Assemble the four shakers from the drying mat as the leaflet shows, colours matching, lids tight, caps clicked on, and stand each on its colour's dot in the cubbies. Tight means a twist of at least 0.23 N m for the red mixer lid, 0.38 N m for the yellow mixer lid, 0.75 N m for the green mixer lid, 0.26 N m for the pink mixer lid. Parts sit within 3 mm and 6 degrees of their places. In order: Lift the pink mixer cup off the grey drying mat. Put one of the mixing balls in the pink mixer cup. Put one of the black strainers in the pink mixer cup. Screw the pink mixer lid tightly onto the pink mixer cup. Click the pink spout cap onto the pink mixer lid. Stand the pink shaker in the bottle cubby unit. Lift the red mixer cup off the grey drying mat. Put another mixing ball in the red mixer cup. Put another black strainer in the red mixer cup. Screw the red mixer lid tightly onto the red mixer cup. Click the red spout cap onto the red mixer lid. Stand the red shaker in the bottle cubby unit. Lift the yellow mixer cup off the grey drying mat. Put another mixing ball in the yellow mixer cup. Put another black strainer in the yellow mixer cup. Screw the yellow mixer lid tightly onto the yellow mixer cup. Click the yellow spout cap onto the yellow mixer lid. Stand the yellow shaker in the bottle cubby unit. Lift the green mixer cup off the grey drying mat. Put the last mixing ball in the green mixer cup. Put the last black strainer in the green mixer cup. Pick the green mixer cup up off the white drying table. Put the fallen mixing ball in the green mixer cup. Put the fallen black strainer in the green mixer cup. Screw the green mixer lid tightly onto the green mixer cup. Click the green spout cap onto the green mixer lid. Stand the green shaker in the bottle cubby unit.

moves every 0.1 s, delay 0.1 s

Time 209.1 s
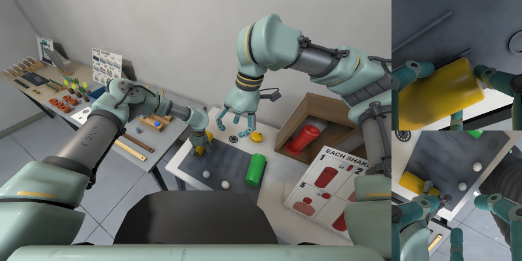C548 R527577329499600499456499410052t500466646i530517647m471517646e594535316 L499650354500600501450501414060t500533647i535481647m465480647e445551329 E500548

L500489498500500499500t500482493i469515487m531516487
L501472498500501498500i470513488m530514488
L503459497499506492500
L507457495498515484500i470512488
L507469493497522476500m531513488
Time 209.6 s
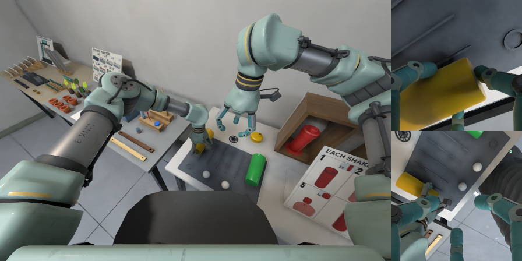C548 R527577329499600499456499410052t500466646i530517647m471517646e594535316 L499643354504600501447503415056t500532645i533483646m466483646e443547329 E500548

L505485492497525472500
L502499491497525469500
L501508491498523468500
R499508497500504499500 L500509490500521467500i469512487m531512487
R497525494499510497500 L499507489503518467500
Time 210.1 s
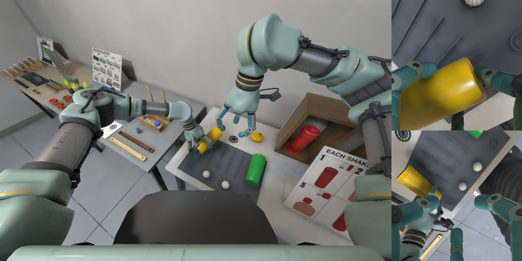C548 R527578329499600499455499410052t500466646i530517647m471517646e594535316 L503639350544589488427527437056t500532645i533482646m466482646e419562326 E500548

R494544491498516495500e490526509 L496503487506515467500
R491558489498521494500e488536511 L494498487508511467500i468511487m532511487
R488564487499524494500e484541512 L491494487510508467500
R485567486500526495500 L489490489513505467500
R481566485501526497500 L488486490516503468500
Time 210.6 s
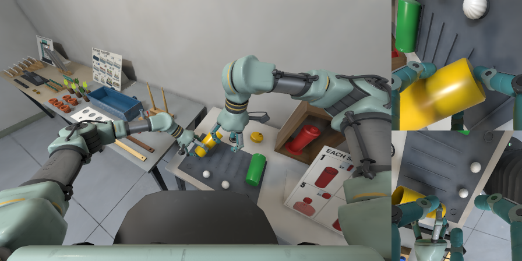C548 R524599325506600496433501426052t500466646i530517647m471517646e589547319 L502638346576563486439564453056t500532645i533482646m466482646e402584313 E500548

R478565483502526500500 L486483491518500469500t500485495m531511488
R475563483503525502500 L485481492520497470500
R473561483504525504500e482554501 L483479493522495471500
R476557486504522504500 L481478494524493472500i468510487m532511487
R482551490503518504500 L479477495525492473500e490546446
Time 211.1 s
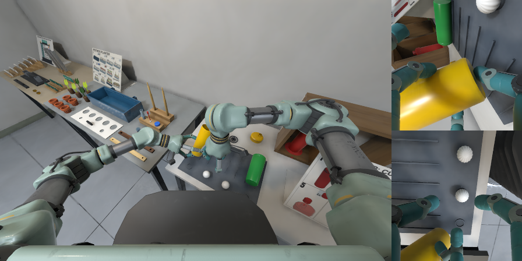C548 R515622320504600498413502450052t500466646i530517647m471517646e584561322 L498631344594533499468590471056t500532645i533482646m466482646e392599298 E500548

R490537494502512503500 L479478495524491476500e497542449
R496522497 L481480495522492479500t500486496i468510488m532510488e504537455
R499509498501503502500 L486485496517493485500e508530465
R501502499501501501500 L492490497
L497495498505498496500
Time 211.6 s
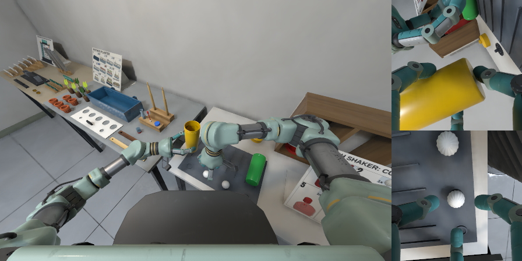C548 R511634318500600500407500463052t500466646i530517647m471517646e581575320 L490623343599502515498600498056t500531645i533481646m466481646e390614279 E500548

hold
hold
Lt500488495i467510487m533510487
R500498499
hold
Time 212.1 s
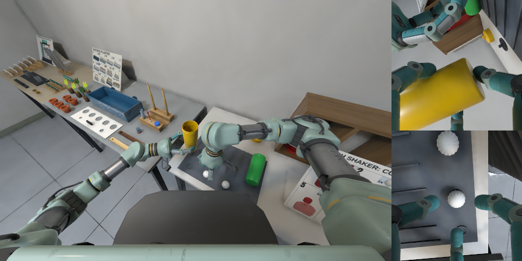C548 R511634318500600500407500463052t500466646i530517647m471517646e581575320 L490622343599500516500600500056t500531645i533481646m466481646e391617276 E500548

hold
R501498499 L502498498t500488496i468509487m533509487
hold
hold
hold
Lt500489496
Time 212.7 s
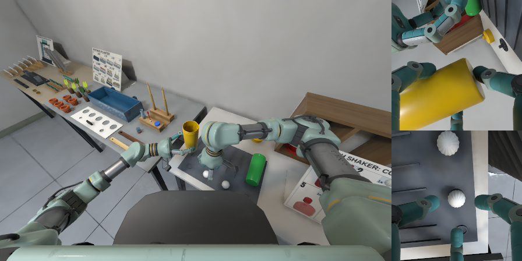C548 R511634318500600500407500463052t500466646i530517647m471517646e581575320 L490622342599500516500600500056t500531645i533481646m467481646e391617276 E500548

hold
R500501500
R496510503 Lt500490497i467508487
R492522506 Lm533509487
R491533507
R493538505
R496536503500500500500e495533488
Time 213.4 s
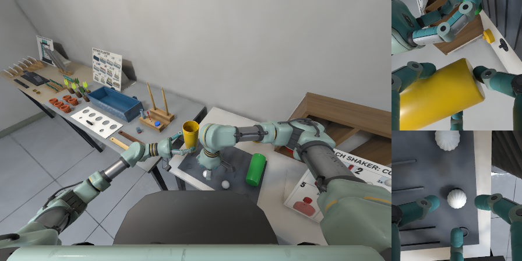C548 R510639320500600500407500463052t500466646i530517647m471517646e579579319 L490622342599500516500600500056t500531645i533481646m467481646e391617276 E500548

R499530500 L501499499t500491497
R500522499 Li466507487
R501514499 Lm533508487
R501507499
hold
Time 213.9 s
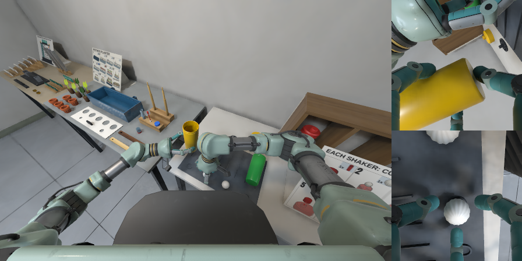C548 R509651321500600500407500463052t500466646i530517647m471517646e578589315 L490622343599500516500600500056t500531645i533481646m466481646e391617276 E500548

Lt500492498m534508487
hold
R500499499
hold
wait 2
R501500499
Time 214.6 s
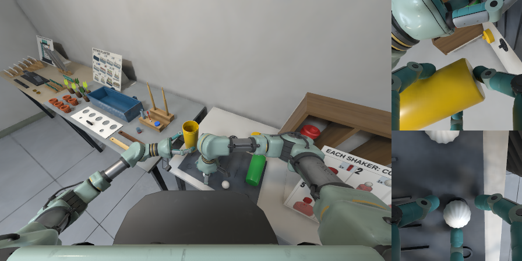C548 R509652321500600500407500463052t500466646i530517647m471517646e578590315 L490622343599500516500600500056t500531645i533481646m466481646e391617276 E500548

hold
hold
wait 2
Rt500508500i493496500m507496500
Rt500512500i490494500m510494500
Rt500512500i489494500m510494500
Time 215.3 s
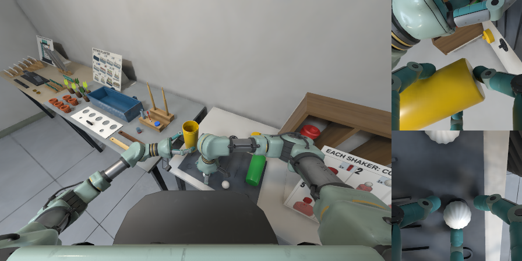C548 R509653321500600500407500463040t500473647i525514647m476514647e578590315 L490622343599500516500600500056t500531645i533481646m466481646e391617276 E500548

Rt500508500i492496500m507496500
Rt500504498i494497497m506497497
Rt500509495i487492493m513493493
Rt500514493i481489489m519489489
hold
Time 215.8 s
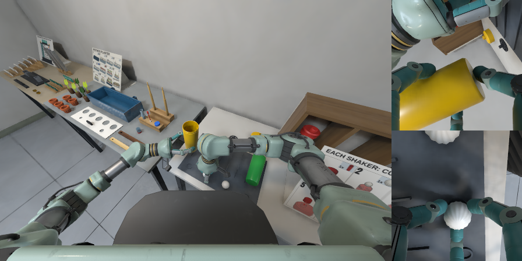C548 R509653321500600500407500463029t500478646i520511646m480511646e578590315 L490622343599500516500600500056t500531645i533481646m466481646e391617276 E500548

R500489499i483490491m517490491
R500473499500499500500
R500453497500497500500
R499438493499493499500
R498429489498490498500e494443522
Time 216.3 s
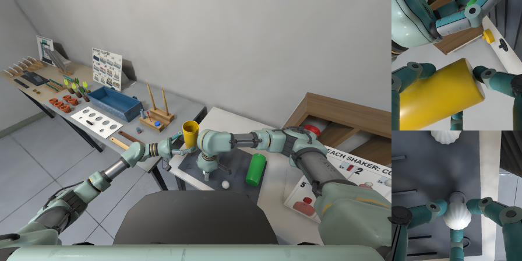C548 R508644321500600500408500462029t500478646i520511646m481511646e578585317 L490622343599500516500600500056t500531645i533481646m466481646e391617276 E500548

R496425485498488498500e489437521
R493424486498487498500e488436518
R490424492498486499500e485436514
R487425502498485499500e483438511
R484426513499484499500e482444507
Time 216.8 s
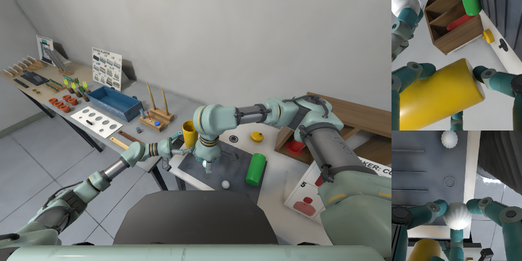C548 R506615317502600498415501447029t500478646i520511646m481511646e575561325 L490622342599500516500600500056t500531645i533481646m466481646e391617276 E500548

R482430523499483500500 Lt500493498
R480433530500482501500
R478436536500482501500
R477439541501481502500
R476451543501480502500
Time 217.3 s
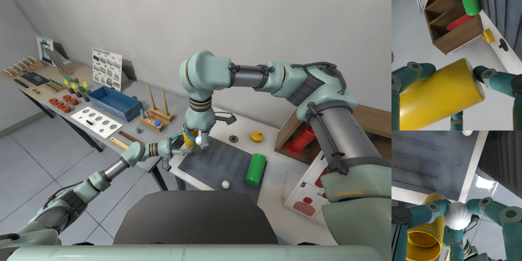C548 R497586329503600498432500427029t500478646i520511646m481511646e565537327 L490622342599500516500600500056t500532645i533481646m466481646e391617276 E500548

R477471544502480502500
R481496536502482502500e473519506
R488520523502488501500
R495527510501493501500
R500522503
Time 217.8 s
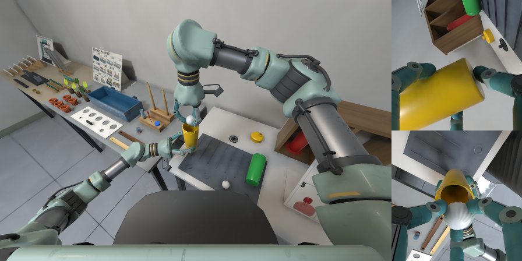C548 R491584342501600499449500414029t500478646i520511646m481511646e557541328 L490622342599500516500600500056t500532645i533481646m466481646e391617276 E500548

hold
hold
R501499498
hold
Rt500511496i487492494m512492494
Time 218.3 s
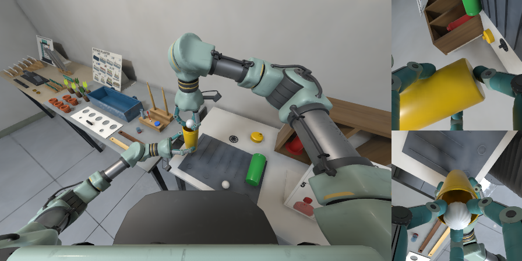C548 R490587343500600500450500413029t500478646i520511646m481511646e557544329 L490622342599500516500600500056t500532645i533481646m466481646e391617276 E500548

Rt500504498i495497498m504497498
Rt500499500i501500500m499500500
Rt500498500i502501500m499501500
Rt500497500i503502500m498502500
Rt500496500i503502500m497502500
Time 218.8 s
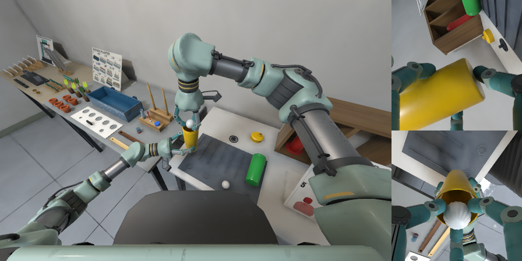C548 R490587342500600500450500413033t500476646i522512646m479512646e557544329 L490622342599500516500600500056t500532645i533481646m466481646e391617276 E500548

Rt500495500i504502500m496502500
hold
Ri502501500
Rm499501500
R502497500
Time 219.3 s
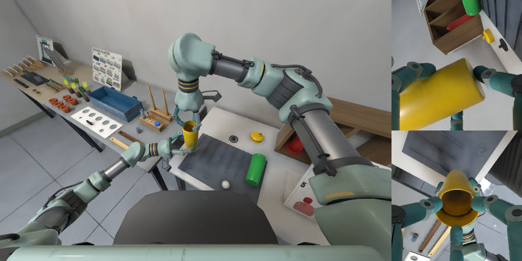C548 R490587342500600500450500413043t500471646i526515646m475514646e557544329 L490622342599500516500600500056t500532645i533481646m466481646e391617276 E500548

R510489504500500501500
R520482510500501502500
R535492519501502503500
R547510525501503504500
R555529530500503505500e544543493 Le502500503
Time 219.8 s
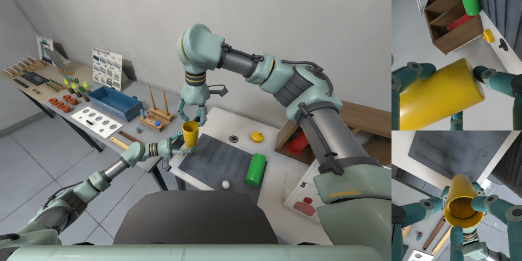C548 R499584348498600501449499414043t500470646i526515646m474515646e565544328 L490622342599500516500600500056t500532645i533481646m466481646e391617276 E500548

R557538531500504505500e543552490
R557541531
R557542530501503502500
R557542529501503501500
R558542528500503500500
